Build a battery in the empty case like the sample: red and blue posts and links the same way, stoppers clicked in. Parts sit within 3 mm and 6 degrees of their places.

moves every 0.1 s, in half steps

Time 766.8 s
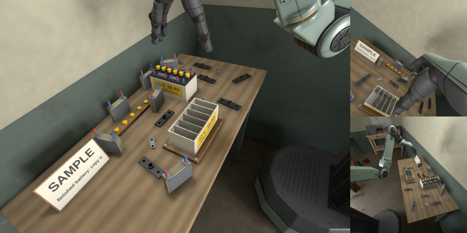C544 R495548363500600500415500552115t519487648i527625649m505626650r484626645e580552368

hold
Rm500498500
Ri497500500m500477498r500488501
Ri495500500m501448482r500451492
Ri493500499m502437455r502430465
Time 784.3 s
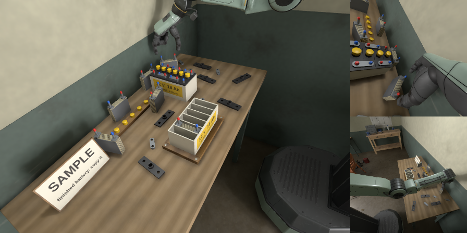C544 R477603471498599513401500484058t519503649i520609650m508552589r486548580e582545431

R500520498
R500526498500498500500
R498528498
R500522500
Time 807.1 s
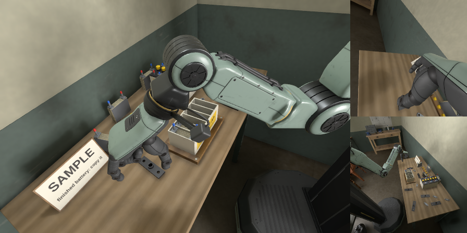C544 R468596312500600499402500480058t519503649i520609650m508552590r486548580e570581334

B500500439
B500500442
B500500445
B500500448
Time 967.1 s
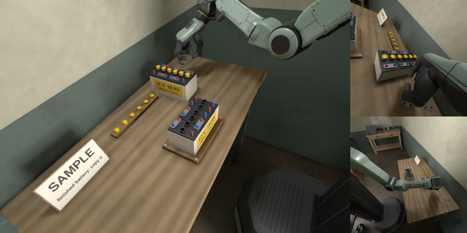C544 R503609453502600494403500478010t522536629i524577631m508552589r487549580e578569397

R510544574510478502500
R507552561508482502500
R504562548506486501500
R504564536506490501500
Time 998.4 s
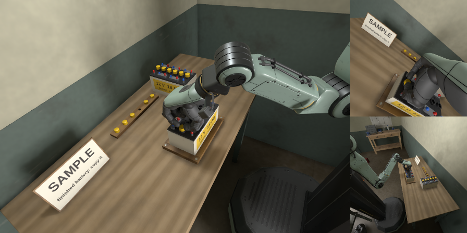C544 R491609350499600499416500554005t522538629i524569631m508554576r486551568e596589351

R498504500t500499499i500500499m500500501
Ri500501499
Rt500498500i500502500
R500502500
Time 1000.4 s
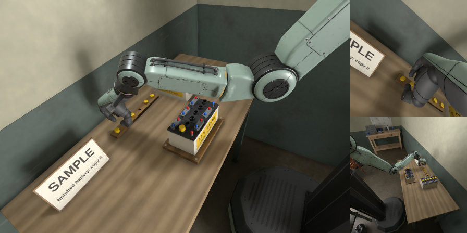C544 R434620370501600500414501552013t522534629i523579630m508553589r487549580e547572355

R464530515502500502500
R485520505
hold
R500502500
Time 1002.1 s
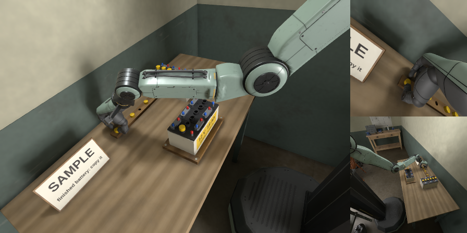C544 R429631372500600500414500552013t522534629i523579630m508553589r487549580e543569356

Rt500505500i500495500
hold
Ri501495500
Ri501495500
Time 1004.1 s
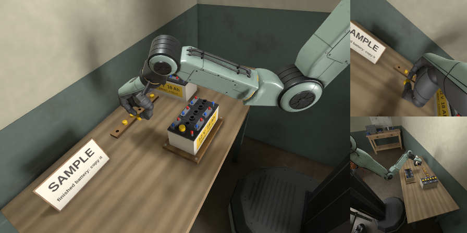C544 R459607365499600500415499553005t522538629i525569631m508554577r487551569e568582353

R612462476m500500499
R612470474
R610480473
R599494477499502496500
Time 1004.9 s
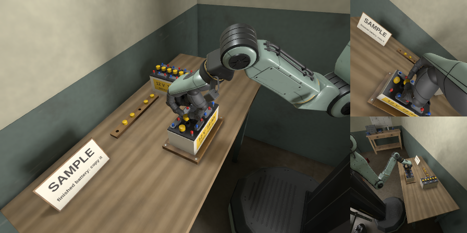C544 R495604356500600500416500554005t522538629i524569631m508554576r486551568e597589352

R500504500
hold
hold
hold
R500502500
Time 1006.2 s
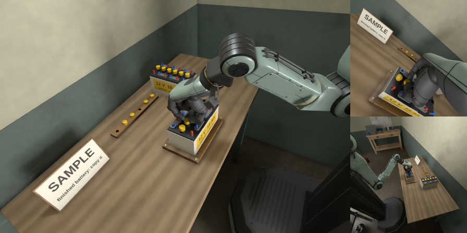C544 R495608356501600500416501554005t522538629i524569631m508554576r486551568e599589352

R500504500
R500506500
hold
hold
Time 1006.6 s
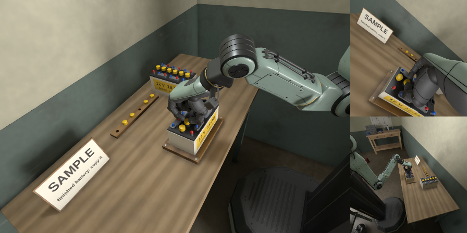C544 R495608356500600500416500554005t522538629i524569631m508554576r486551568e600589352

R500508500t501513495i503487493m500499502r501500501
R500512500t502522489i504480487
R500518498t503527485i505476483m500500501r500500501
R500524498i504475483
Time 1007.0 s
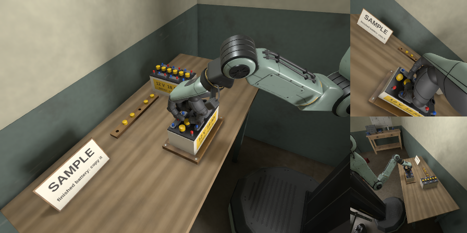C544 R495609356499600500416500554004t521538629i525569631m508553577r486551569e600589352

R500526500t505528484m500501499r500500499
R500530500
Rm500500499
R500530500
hold
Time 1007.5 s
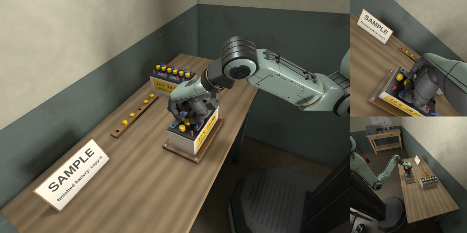C544 R495609356499600499416499554005t521538628i525569630m508554576r487551568e601589352

hold
R496502499t502515494i502486493
R498502500t500500501i500499500
Rt500499499i500500499
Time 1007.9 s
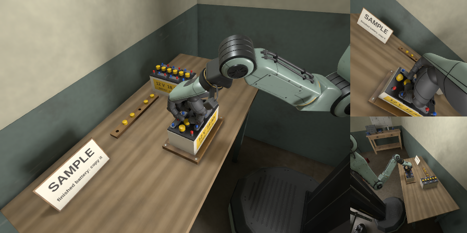C544 R495609356500600500416501554005t521538629i524569631m508554576r487551568e600589352

R502504498t500499499i500501499
Rt500498499i500502500
Rt500498500i500502500
R500498500t500498500i500503500
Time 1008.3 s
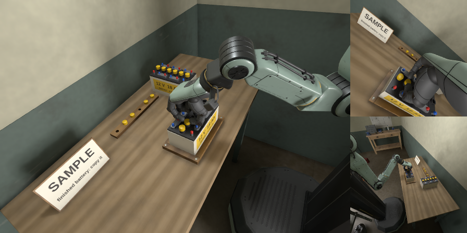C544 R495609356500600500416501554008t521535628i524571630m508554576r487551568e600589352

R498482502t500495500i499507500m500499504r500499503
R493466505t501497500i499507500m500498508r500499506
R468468513t501499501m500498509r500499506
R437482525t501502501m500500507r500499507
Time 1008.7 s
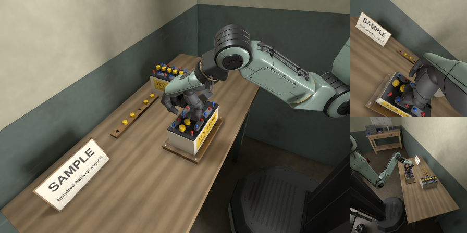C544 R490603358500600500416500554013t521532628i523578630m508552585r487550574e595588352

R408504537500498500500m500501505r500499506
R390524545r500499504
R383538548m500500502r500499502
R385544548
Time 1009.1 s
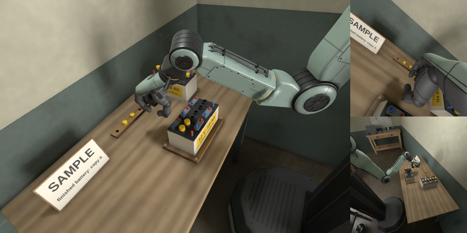C544 R467609368501600499415502553013t522534629i523578630m508552589r487548579e576585353

R392546546502498502500
R398546543
R405546538
R412544536
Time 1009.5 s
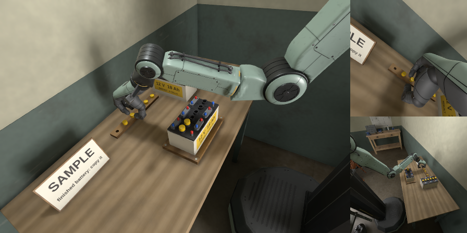C544 R445619377502600500415502552012t522534629i523579630m508552589r487548579e558578357

R430538530
R451526520501498504500
R471516510
hold
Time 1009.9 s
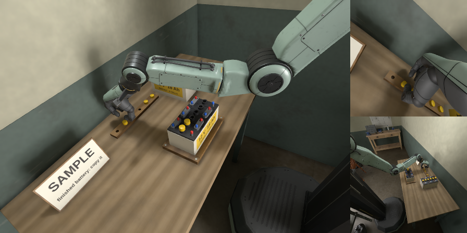C544 R435624381501600500414501551012t522534629i523579630m508552589r487548579e548572359

hold
hold
R500500500
hold
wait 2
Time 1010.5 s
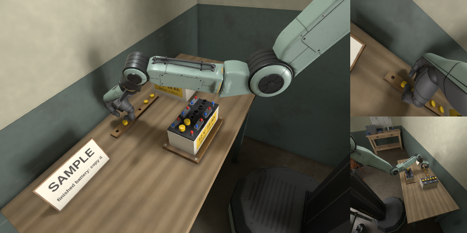C544 R435624381500600500414500551012t522534629i523579630m508552589r487548579e549572359

R500508502
R500518502
R500522502
R500524502500502500500
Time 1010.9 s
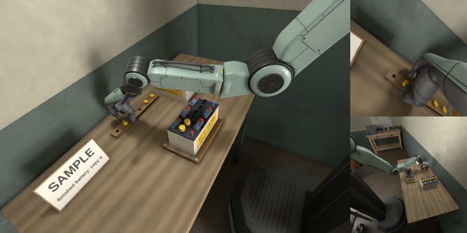C544 R435628382500600500414500552012t522534629i523579630m508552589r487548579e549572360

R500520502
R500514500
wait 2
R500500500
hold
Rt500502500i500499500
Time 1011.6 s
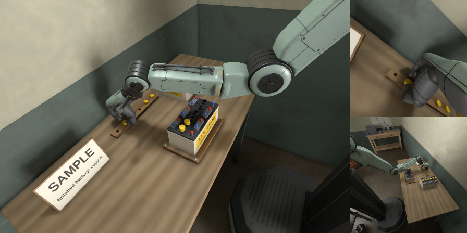C544 R435631382500600500415500552012t522534629i523579630m508552589r487548579e548572359

Rt500505500i500496501
hold
Ri500495500
Ri501494500
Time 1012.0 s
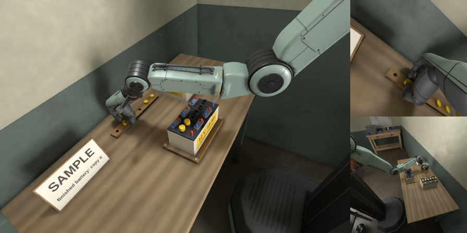C544 R435631382500600500415500552006t522538629i524574631m508552589r487548579e548572359

Rt501501500i501494500
Rt501497500i501495500
Rt500499499i500499499
Rt500502498i500498498m500500499r500500499
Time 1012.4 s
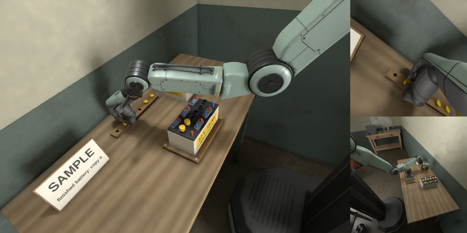C544 R435631382500600500415500552005t522537629i525569631m508552589r487548579e548572359

Ri500498498m500500496r500500497
R500498500t501504499i501496498r500500496
R502484500t500505499i501495498m500500496
R507466497m500500496r500500497
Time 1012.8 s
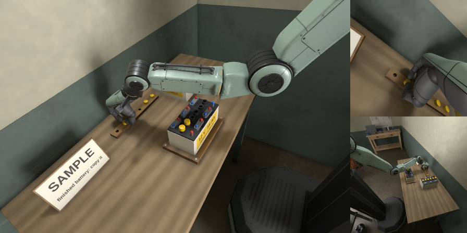C544 R435629382500600500415500552004t522538629i525569630m508552585r487548576e549572359

R528450492t500503499i500497499m500500496r500500497
R552442485m500500497r500501497
R572442479t501504498i501496498m500501497r500501497
R583444475498500498500t501505498
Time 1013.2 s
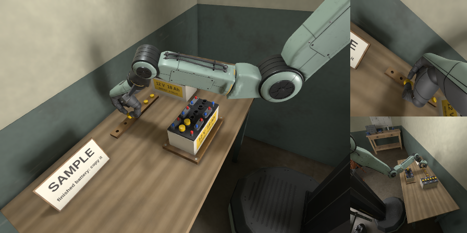C544 R443619379499600500415499552004t522538629i524569631m508552581r487549572e557578358

R594448474i501495498m500501497r500501497
R600450473498502498500t501506497
R607456470i501494497m500500498r500501498
R609460469t500507497m500500498r500501498
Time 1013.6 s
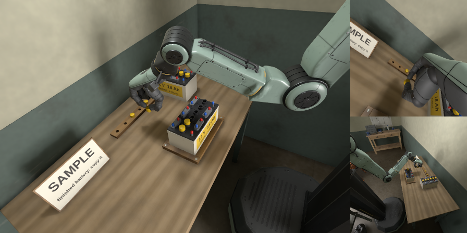C544 R466606373499600500415499553005t523538629i525569631m508554577r487550569e574584355

R611466469i501493497r500502498
R611472469
R603484470501502496500
R592500475
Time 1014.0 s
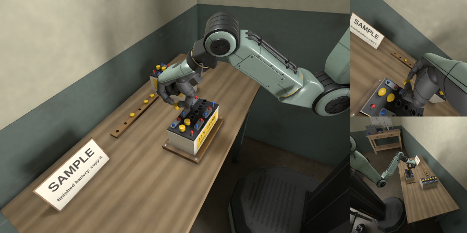C544 R490600366499600500415499553004t522538629i524569631m508554576r487552567e592588353

R564516481
R533526491498500498500
R513520497i501494497
Rt501505498i501495498
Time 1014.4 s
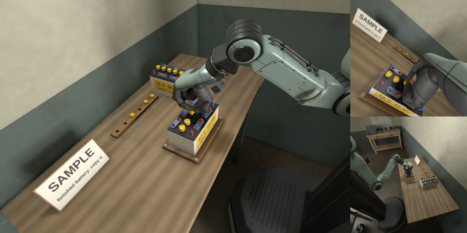C544 R499604363500600500416500554004t522538629i524569631m508554576r487552567e602589353

R500502500t501504498i501496498m500500502r500499502
Rm500500503r500498503
Rm500499503
Rm500499503r500499502
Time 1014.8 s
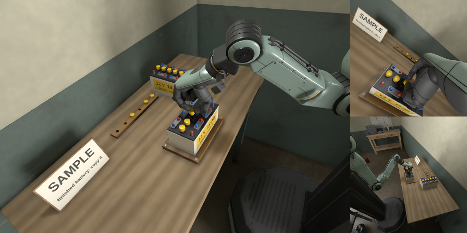C544 R500604363500600500416501554004t522538629i525569631m508553579r487550570e602589353

hold
hold
hold
R498504498
R497508497
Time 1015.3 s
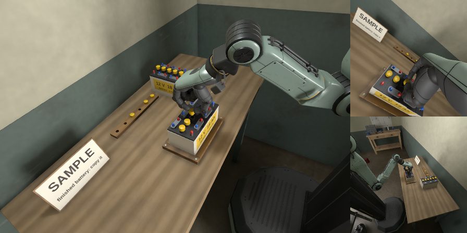C544 R499604363500600500416501554004t522538629i525569631m508553580r487550571e602589353

R498510498
R498508498
R500510500
R500510500
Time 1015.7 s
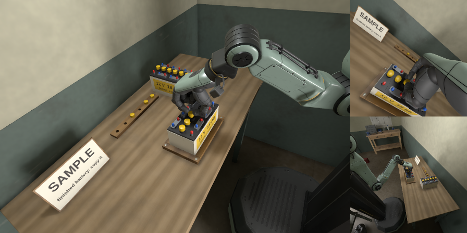C544 R499607363501600500416501554004t522538629i525569631m508553580r487550571e603589353

R500510500
R502508502
R502506502
R500506500
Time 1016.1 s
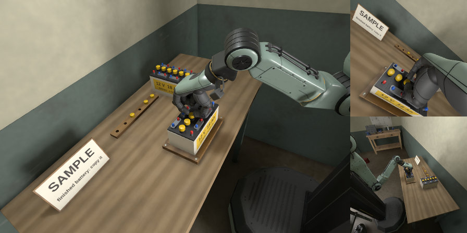C544 R499608363500600500416501554004t523538629i525569631m508553580r487550571e604589353

hold
Rr500500501
Rt500506498m500501499r500501500
R502504500i500495498m500501498r500501499
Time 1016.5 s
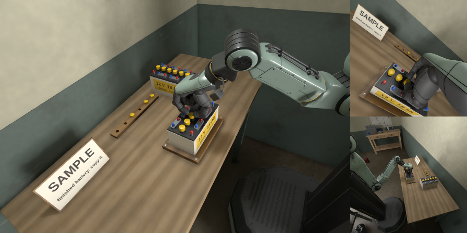C544 R499608363500600500416500554004t522537629i525569631m508553580r487551571e604589353

Rt501507498m500501497r500501497
R500506500t501513495i502489494m500500499r500500499
R500512500t502521490i504481489
R500518500t504528484i506475483
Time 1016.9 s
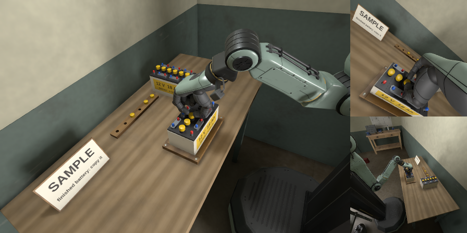C544 R499609363500600500416500554004t522538629i524569631m508553578r487551570e604589353

R500522500m500500499r500500499
R500526500m500500498r500501498
R500530500
hold
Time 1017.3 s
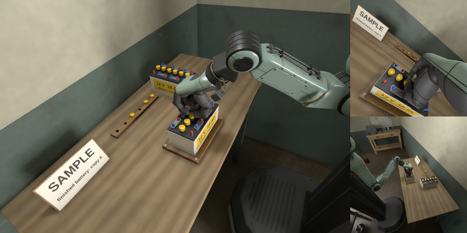C544 R499609363499600499416499554005t522538628i524569631m508553576r487552568e605589353

R500530500
R500530500
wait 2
R498502500t502517493i503485492
Rt500502499i500498499
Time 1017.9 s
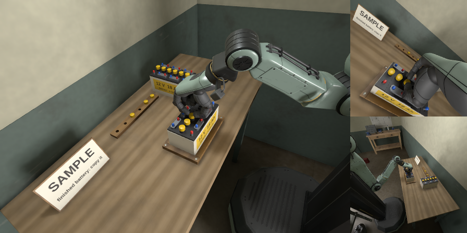C544 R499609363500600499416501554004t522538629i524569631m508553576r487552568e604589353

Rt500499499i500500499
Ri500501500
R502502500t500498500i500502500
Rt500498500
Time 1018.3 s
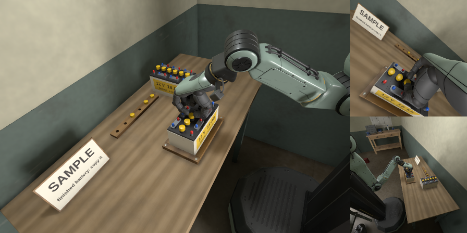C544 R499609363501600500416501554007t522536628i524570630m508553576r487552568e604589353

Rt500497500i499504500
R500494500i499505500m500499503r500499503
R500478500t500497500i499507500m500500507r500497507
R489466506t500499500m500498509r500497508
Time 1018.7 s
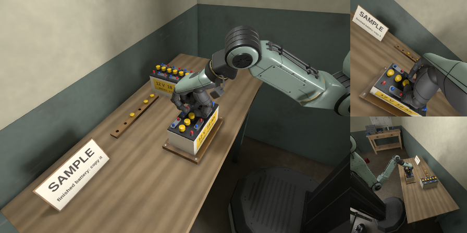C544 R499606363500600500416500554013t522533628i523577630m508553581r487549573e603589353

R461470518t500501500m500500507r500499507
R433484532m499500506r500500505
R406508545502500500500r500500503
R390528552
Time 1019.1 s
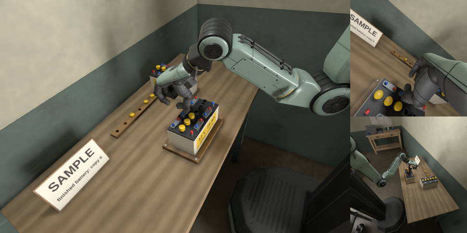C544 R482605371501600500416501554012t522534628i523579631m508552589r487549579e589588354

R387540555502498502500m500500501
R389544555r500500501
R394548552
R399548549502498502500
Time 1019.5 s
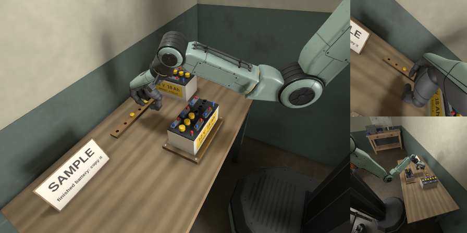C544 R459615383501600500415501553012t522534628i523579631m508552589r487549580e570583358

R406548545
R415544541
R436534531
R461522520
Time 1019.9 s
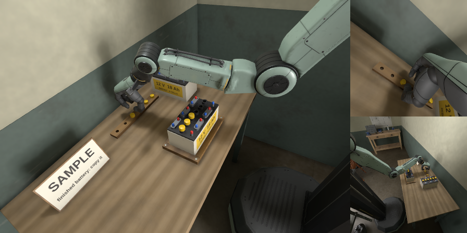C544 R442623391501600500415501552012t522534628i523579631m508552589r487549580e555576362

R482512508
hold
hold
hold
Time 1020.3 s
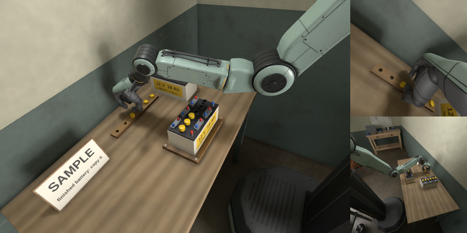C544 R441624391500600501415500552012t522534628i523579631m508552589r487549580e553575363

hold
R500508500
R500518498
R502524498
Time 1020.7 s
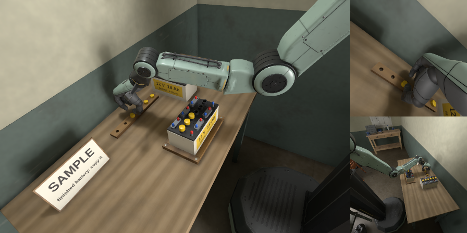C544 R441627391500600501415500552012t522534628i523579631m508552589r487549580e553575363

R500524498
R500520500
R500514500498498502500
R500508500
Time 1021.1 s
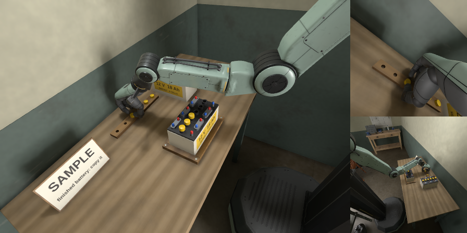C544 R441631391500600500414500551012t522534628i523579631m508552589r487549580e554575363

R500502500500500500500
R500500500
hold
Rt500501501i500498500
Rt500505500i500495500
